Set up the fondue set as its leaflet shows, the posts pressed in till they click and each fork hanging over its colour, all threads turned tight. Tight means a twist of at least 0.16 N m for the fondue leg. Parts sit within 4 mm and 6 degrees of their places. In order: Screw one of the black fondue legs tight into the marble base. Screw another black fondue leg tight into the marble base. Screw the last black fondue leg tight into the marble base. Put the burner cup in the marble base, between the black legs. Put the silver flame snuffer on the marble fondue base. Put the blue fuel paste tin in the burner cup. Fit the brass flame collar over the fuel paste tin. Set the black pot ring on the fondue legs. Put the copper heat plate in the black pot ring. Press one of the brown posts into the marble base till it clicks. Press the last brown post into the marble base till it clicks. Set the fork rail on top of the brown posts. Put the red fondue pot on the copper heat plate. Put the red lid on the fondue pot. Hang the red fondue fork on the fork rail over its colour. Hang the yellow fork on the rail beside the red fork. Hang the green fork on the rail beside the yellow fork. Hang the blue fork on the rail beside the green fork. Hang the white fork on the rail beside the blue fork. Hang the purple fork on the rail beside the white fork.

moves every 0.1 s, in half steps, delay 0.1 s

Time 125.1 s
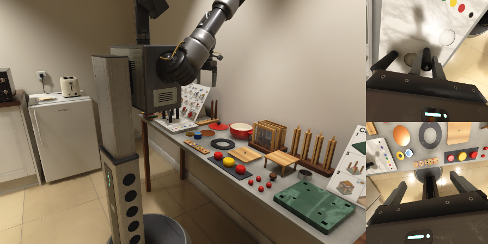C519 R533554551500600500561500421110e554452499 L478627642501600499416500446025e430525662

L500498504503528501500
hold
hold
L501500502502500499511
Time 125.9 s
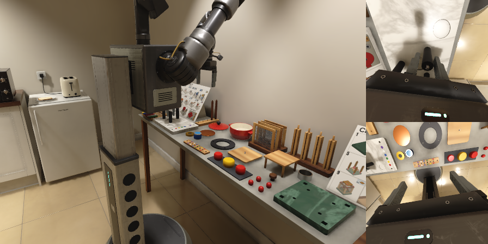C519 R533554551500600500561500421110e554452499 L479627642501600500406501465035e431525662

L497478499
L499458498e492472502
L499448498e491464500
L501444497e489462501
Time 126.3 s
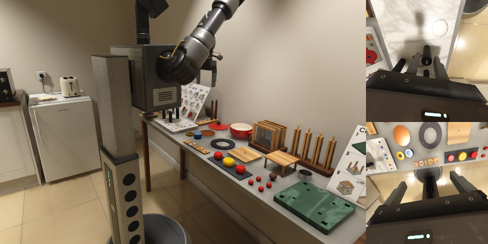C519 R533554551500600500561500421110e554451499 L478620642501600500406501465035e429520662

L497436495e488458499
L495422491
L489414488
L486402482
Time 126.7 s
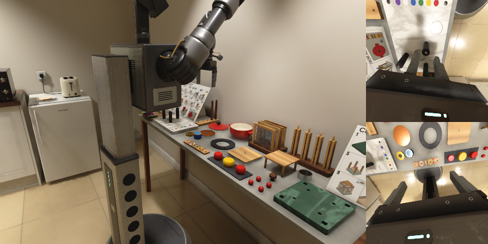C519 R533554551500600500561500421110e554451500 L477604640501600500406501465035e426510662

L484396479e477424487
L484396479e477416482
L486396478e476418479
L485394476e474420475
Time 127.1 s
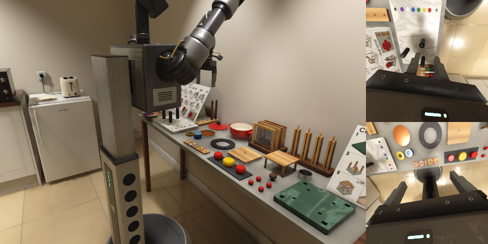C519 R533554551500600500561500421110e554451499 L474582636501600500406501465035e420494658

L484396477e473418469
L484398479e470420464
L485406481e471434466
L488420481e474442466
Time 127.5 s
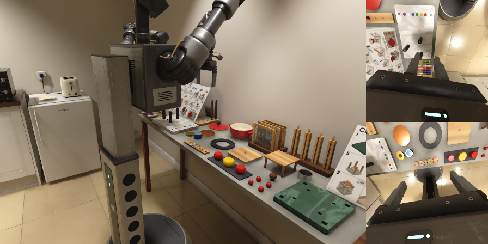C519 R533554551500600500561500421110e554451499 L471560632501600500406501465035e413478651

L493438486e480450470
L495458491e486464478
L498478496
hold
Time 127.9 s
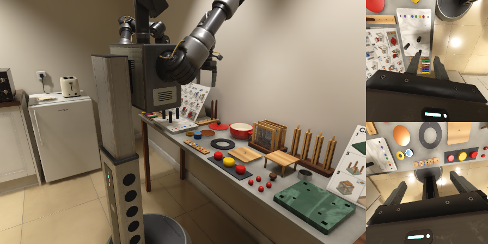C519 R533554551500600500561500421110e554451499 L469551629501600500406501465035e410471647

hold
hold
hold
B500500496
B500500488
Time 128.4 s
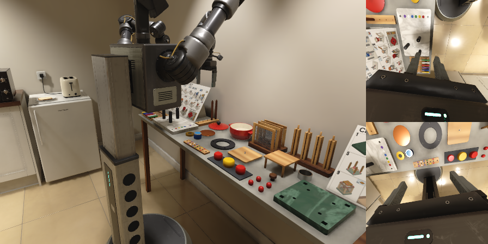C519 R533554551500600500561500421110e554451499 L469551629501600500406501465035e410471647

B500500478
B500500469
R503500496 B500500461
L503500496 B500500452
